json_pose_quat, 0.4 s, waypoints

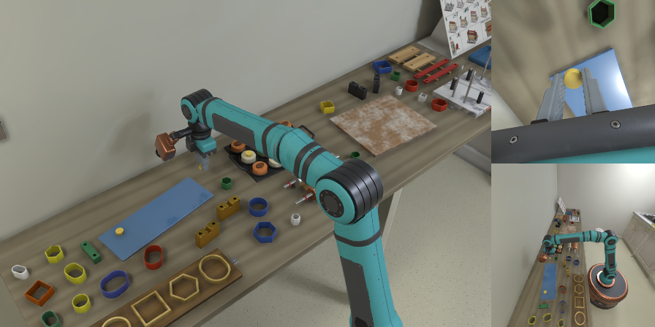R 773 -253 88, 0 1 -100, -88 47 0, 22. Camera 79 742 1181, 35 -65 -67, -88 -48 0
{"arm": {"position": [0.773, -0.253, 0.088], "rotation": [0.003, -0.514, 0.858, 0.004], "gripper": 0.022}}

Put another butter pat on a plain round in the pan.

{"arm": {"position": [0.731, -0.425, 0.088], "rotation": [0.000, -0.514, 0.858, 0.001], "gripper": 0.021}}
